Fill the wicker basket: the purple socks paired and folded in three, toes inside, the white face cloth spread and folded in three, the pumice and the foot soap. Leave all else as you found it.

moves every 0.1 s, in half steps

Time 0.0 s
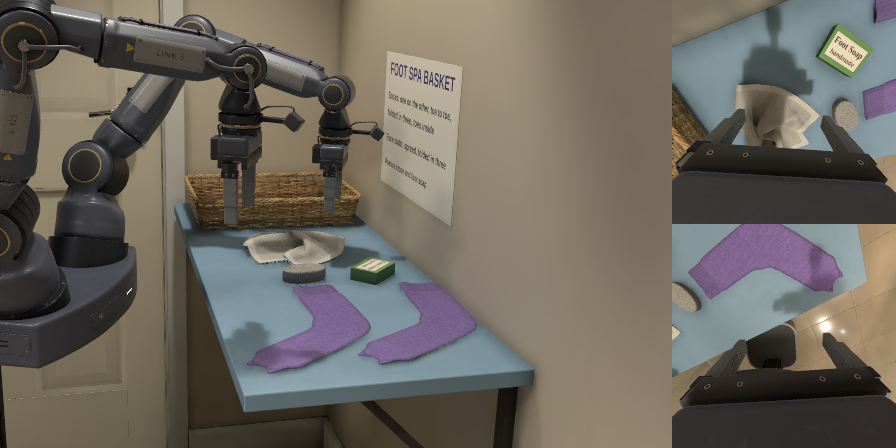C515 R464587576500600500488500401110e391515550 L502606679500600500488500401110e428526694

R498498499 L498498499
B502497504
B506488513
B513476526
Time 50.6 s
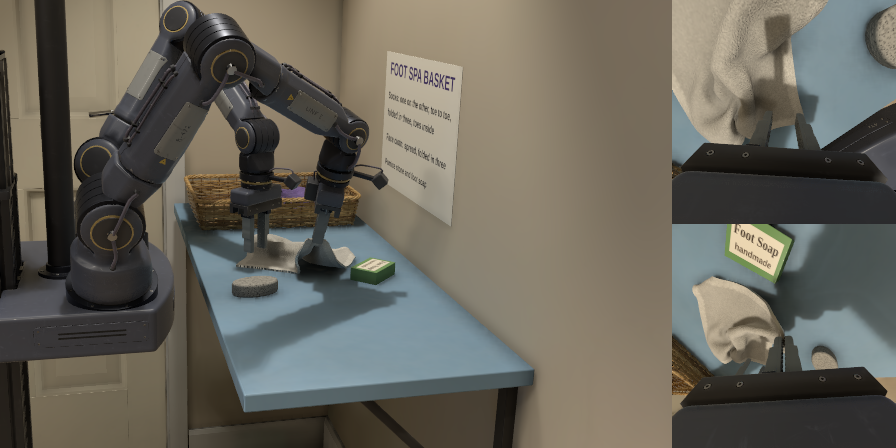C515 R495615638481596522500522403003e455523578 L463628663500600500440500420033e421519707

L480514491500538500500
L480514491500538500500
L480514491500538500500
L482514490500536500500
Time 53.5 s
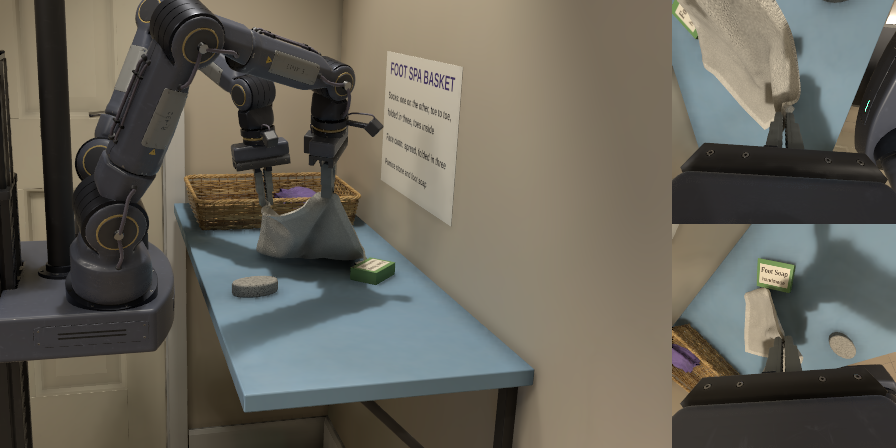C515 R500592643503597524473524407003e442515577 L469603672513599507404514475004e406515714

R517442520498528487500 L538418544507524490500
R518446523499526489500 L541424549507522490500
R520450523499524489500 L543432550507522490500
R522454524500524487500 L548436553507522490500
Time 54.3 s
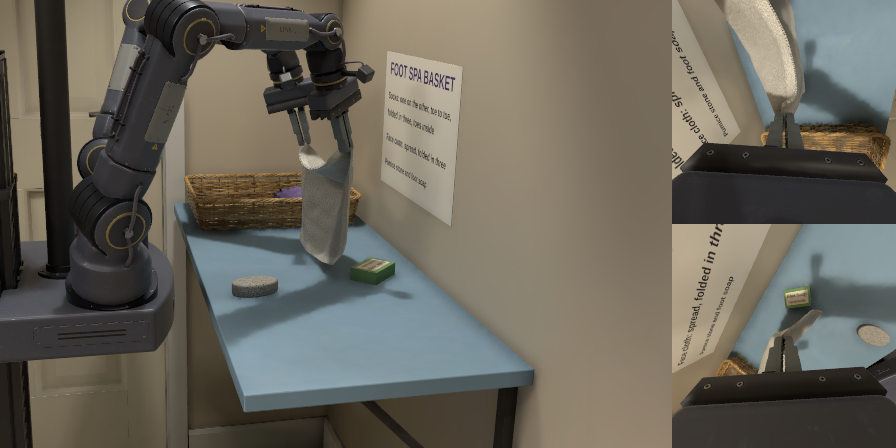C515 R508572653526595517446529421003e440514584 L488575693529595510404528507004e400515718

R522460524499524489500 L551444556507520490500
R520460523499524489500 L547446555507520490500
R518462523499522489500 L544450552507518492500
R513472517499516491500 L532462538506514494500
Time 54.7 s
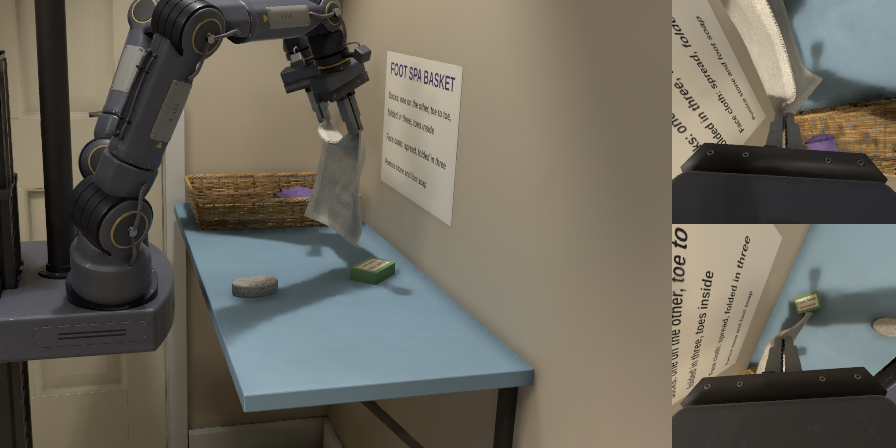C515 R513564658535593512436533430003e441514591 L498565705536593510408533521004e402516720

R506486508 L515480518
hold
L499498497
hold
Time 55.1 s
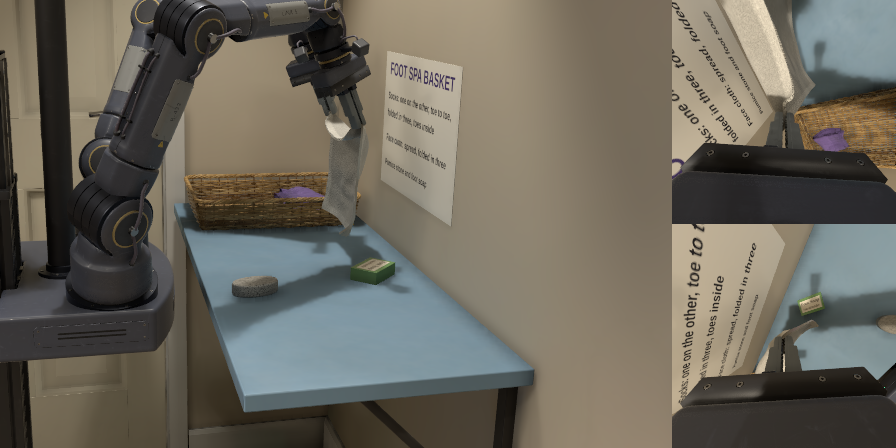C515 R514562659538592510435534432003e442514593 L500562707537592511409534525004e403517720

hold
hold
hold
R499498497 L497498497
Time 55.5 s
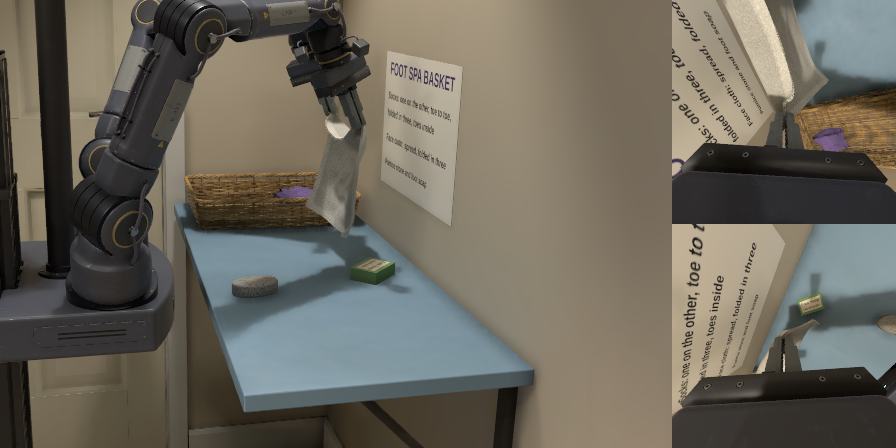C515 R514562659538592510435534432003e442514593 L501562707537592511409534524004e403517720

hold
hold
hold
hold
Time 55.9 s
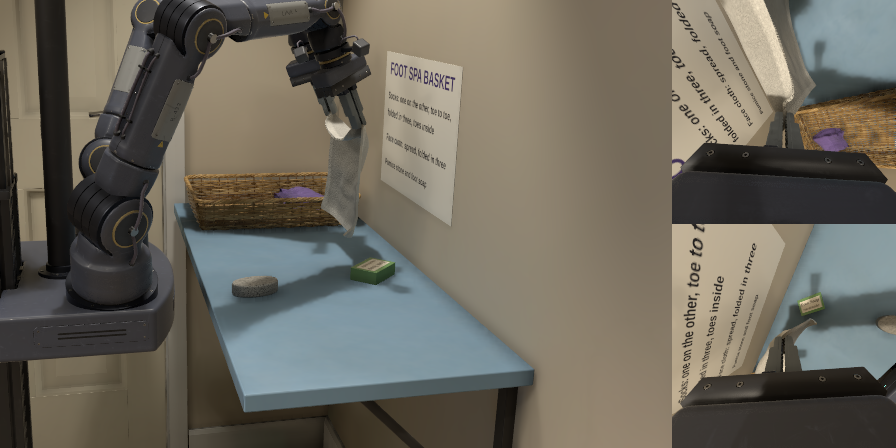C515 R514562659538592510435534432003e442514593 L500562707537592510409534524004e403517720

hold
hold
hold
hold
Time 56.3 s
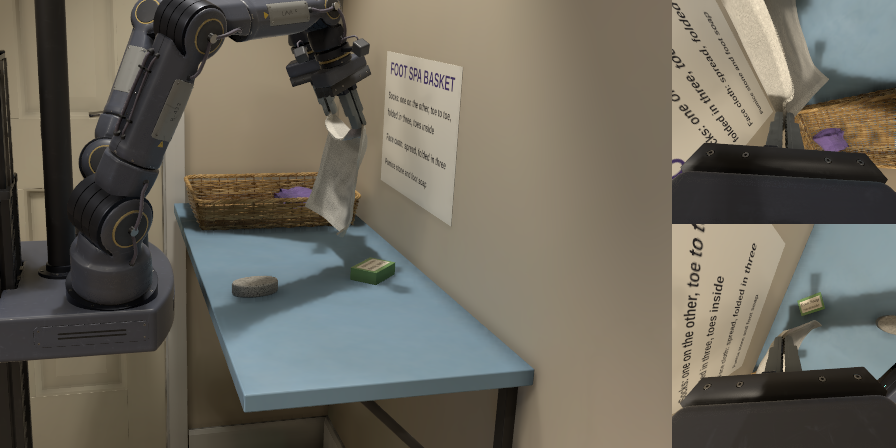C515 R514562659538592510435534432003e442514593 L500562707537592510409534524004e403517720

hold
hold
hold
hold
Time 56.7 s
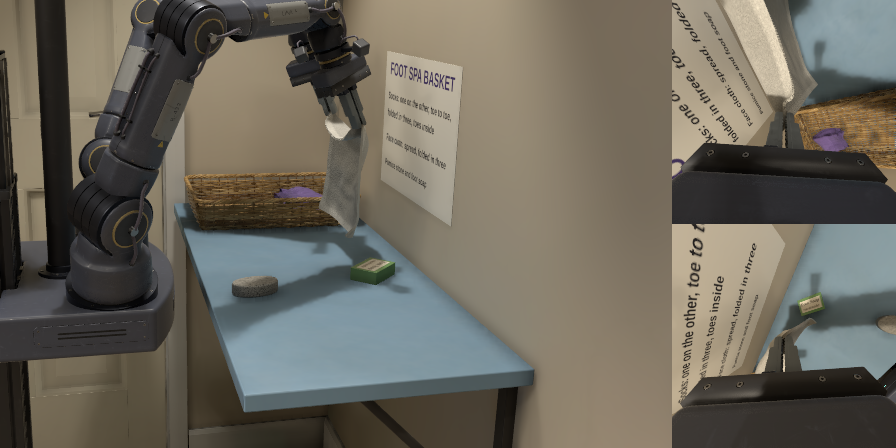C515 R514562659538592510435534432003e442514593 L500562707537592510409534524004e403517720

hold
hold
hold
hold
